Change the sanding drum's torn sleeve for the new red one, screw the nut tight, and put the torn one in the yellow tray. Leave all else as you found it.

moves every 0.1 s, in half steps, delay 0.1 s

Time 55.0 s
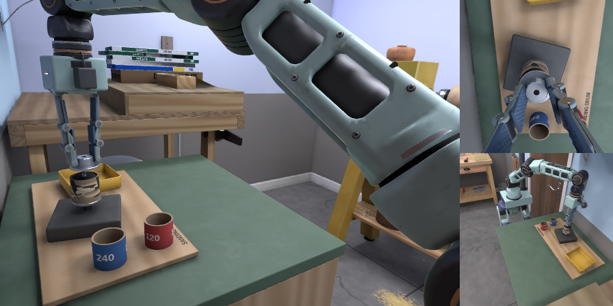C516 R427544393500600500566500575031e501482348

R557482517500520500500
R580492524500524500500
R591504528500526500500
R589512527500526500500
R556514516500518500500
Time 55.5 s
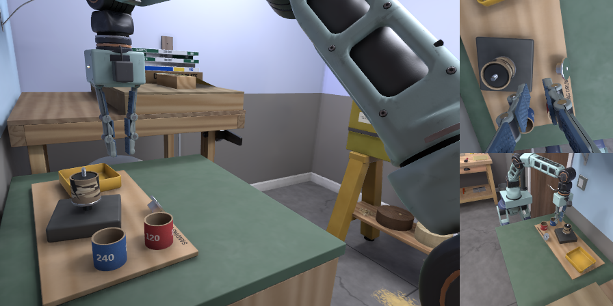C516 R446542399500600500580500559023e515472347

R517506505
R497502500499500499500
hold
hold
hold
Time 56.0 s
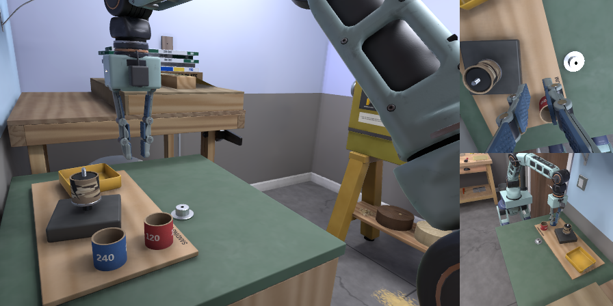C516 R450543401500600500584500555023e520469347

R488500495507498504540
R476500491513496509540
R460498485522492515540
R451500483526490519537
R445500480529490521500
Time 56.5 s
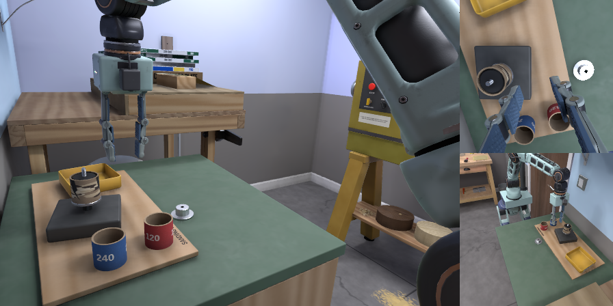C516 R444543399492599512581500559052e521464343

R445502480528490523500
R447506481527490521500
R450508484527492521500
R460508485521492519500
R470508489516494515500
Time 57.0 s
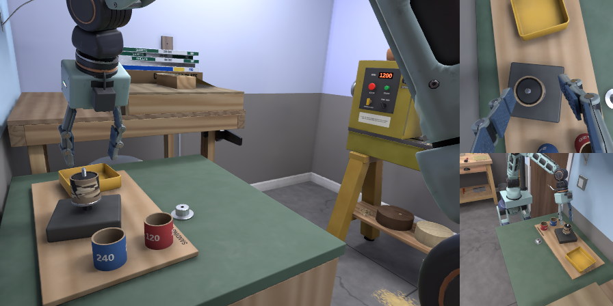C516 R429545393471589534576500566069e524456331

hold
R496500499
R500500500500500500500
hold
R500502500
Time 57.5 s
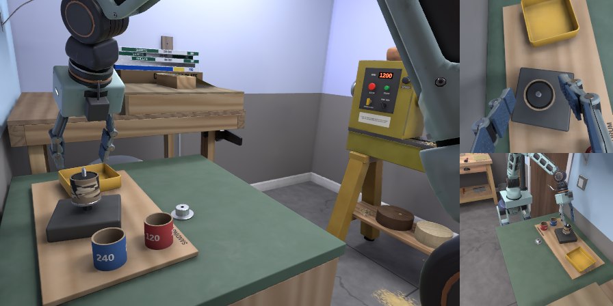C516 R426545392466586538574500567069e524455328

R501508501
R501518499
R500530497
R499540499
R500544500
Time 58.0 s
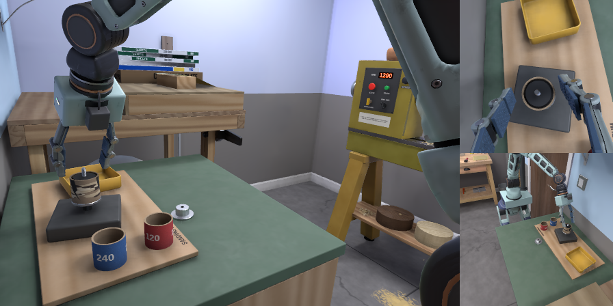C516 R426550392466586538574500567069e523455329

R501542501
R500534500
R500524500
R500512500
hold
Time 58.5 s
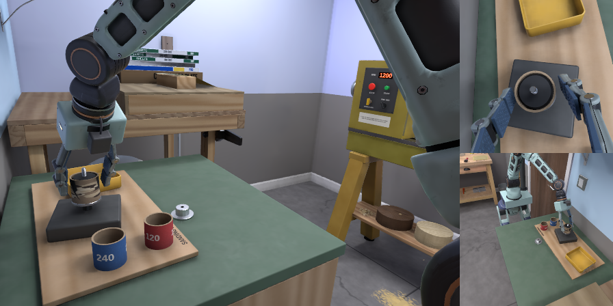C516 R426559392466586538574500567069e520458331

hold
R500498500500500500480
hold
hold
hold
hold
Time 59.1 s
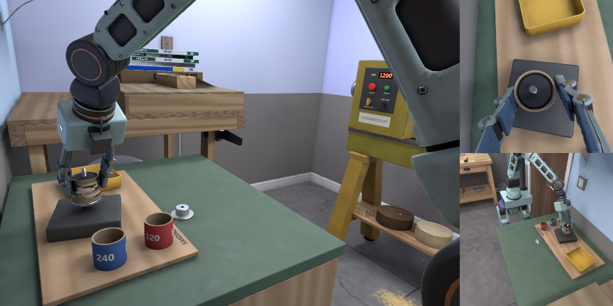C516 R426559392466586538574500567053e520458331

hold
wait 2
R500496500
R500490500
R500486500
R500480500
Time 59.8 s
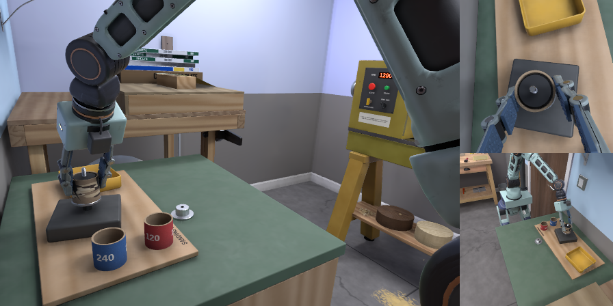C516 R426559392466586538574500567051e520458331

R500474500
R500474500
hold
hold
hold
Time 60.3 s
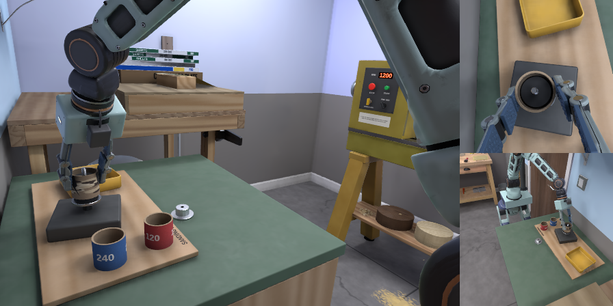C516 R426557392466586538574500567051e521457331

R500482500
R501474499
R501470499
R501468499
R500466500
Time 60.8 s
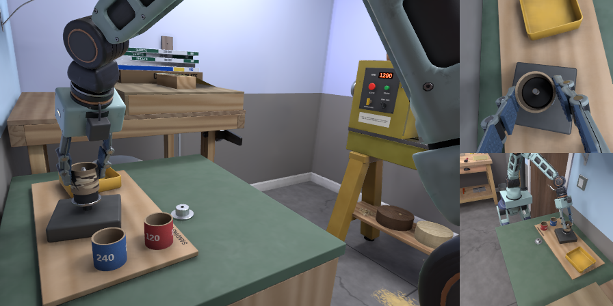C516 R426553392466586537574500567052e522457330

R501460499501500501497
R503462497
R503464497
R501460499
R500454500501502501500
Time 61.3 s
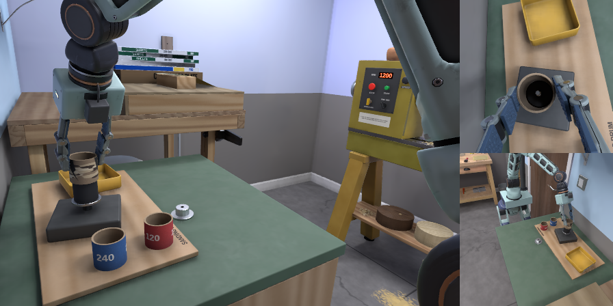C516 R426545392466586538574500567052e524455328

R498464511500504500500
R487492532499504499500
R477510558499504499500
R470516578500504500500
R465518589500506500500
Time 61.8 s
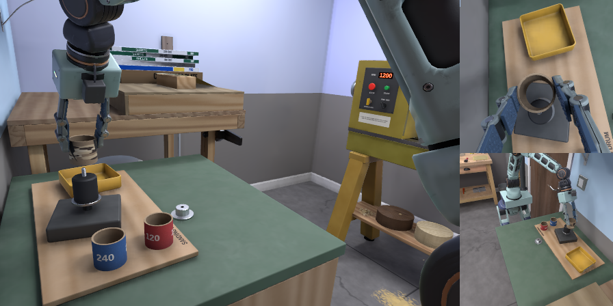C516 R423539399467586539576500565051e522457332

R462520592501506501500
R461520594501506501500
R461520594501506501500
R463532588501506501500
R466546582501508501500
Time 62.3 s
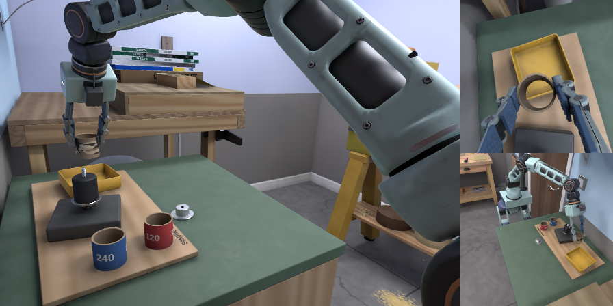C516 R412545427469586540580500560051e508477348

R473562562503508500500
R482570538504506501500
R491552519503504503500
R498532509501504501500
R499516501
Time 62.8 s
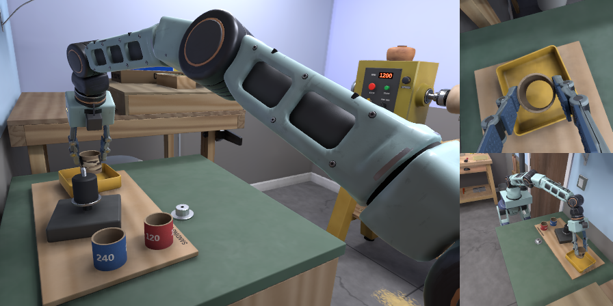C516 R407560439472586543583500555051e497498355

hold
hold
hold
R499510501
R499520501
